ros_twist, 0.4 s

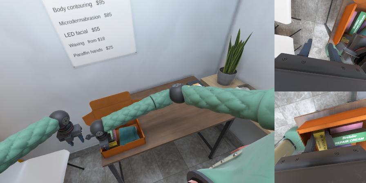R 602 352 60, 0 1 -100, 100 -9 0, 29. L 622 493 196, 0 0 -100, -9 -100 0, 50. Base. Camera 100 245 856, 74 -22 -64, -37 -92 -12

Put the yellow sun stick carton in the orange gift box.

right_twist: {linear: {x: 0.003, y: -0.001, z: -0.048}, angular: {x: -0.01, y: 0.01, z: 0.01}}
right_gripper: {position: 0.027}
left_twist: {linear: {x: 0.000, y: 0.000, z: 0.000}, angular: {x: 0.00, y: 0.00, z: 0.00}}
left_gripper: {position: 0.050}
cmd_vel: {linear: {x: 0.000, y: 0.000}, angular: {z: 0.000}}
